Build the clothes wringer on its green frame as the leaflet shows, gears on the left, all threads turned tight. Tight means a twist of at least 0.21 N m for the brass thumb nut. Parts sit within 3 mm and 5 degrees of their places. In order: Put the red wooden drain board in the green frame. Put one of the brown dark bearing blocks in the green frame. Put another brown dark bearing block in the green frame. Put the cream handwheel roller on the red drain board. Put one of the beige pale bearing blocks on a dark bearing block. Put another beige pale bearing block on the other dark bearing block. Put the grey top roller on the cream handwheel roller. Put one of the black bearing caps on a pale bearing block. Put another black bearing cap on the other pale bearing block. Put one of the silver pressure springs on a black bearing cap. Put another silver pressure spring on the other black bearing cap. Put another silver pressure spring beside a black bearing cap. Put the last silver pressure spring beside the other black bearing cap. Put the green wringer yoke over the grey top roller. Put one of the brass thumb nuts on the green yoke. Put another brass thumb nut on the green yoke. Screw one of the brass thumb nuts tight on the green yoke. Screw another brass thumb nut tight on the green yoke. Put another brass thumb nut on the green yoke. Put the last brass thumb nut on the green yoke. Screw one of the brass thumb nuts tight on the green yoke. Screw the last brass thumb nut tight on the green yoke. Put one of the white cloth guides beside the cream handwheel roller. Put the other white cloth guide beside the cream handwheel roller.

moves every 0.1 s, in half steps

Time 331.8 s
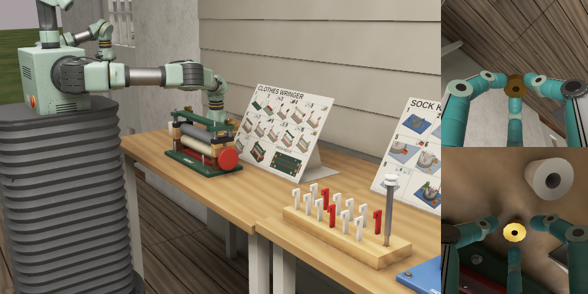C516 R494635722500600500572500431045t500469646i527515647m474515647e472556657 L361581845500600500404500471023t500521645i516491645m484492645e300540813

hold
hold
hold
Rt500504500i496498500m504498500
Rt500508500i493496500m507496500
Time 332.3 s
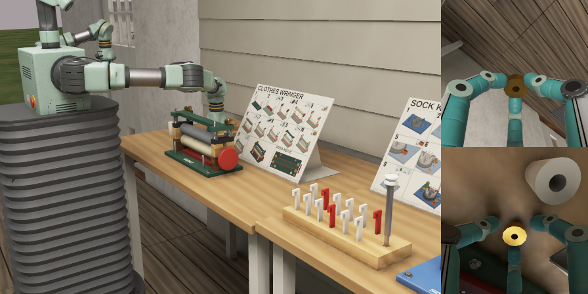C516 R494637722500600500572500431041t500471646i525514647m475514647e472557658 L361581845500600500404500471023t500521645i516491645m484492645e300540813

Rt500508497i489494496m511494496
Rt500502500i498499500m502499500
Rt500503501i497498501m503498501
Rt500501502i503502502m497502502
Rt500504501
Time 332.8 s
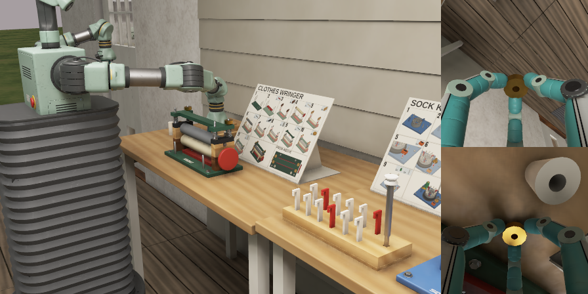C516 R494637722500600500572500431029t500478647i520511647m480511647e472557658 L361581845500600500404500471023t500521645i516491645m484492645e300540813

Rt500512495i485491493m515491493
Rt500522488i471484482m529483482
Rt500522487i470483480m530483480
Rt500516491i476488486m525486485
Rt500513494i479490489m522488488
Rt500511494i481491490m520489489
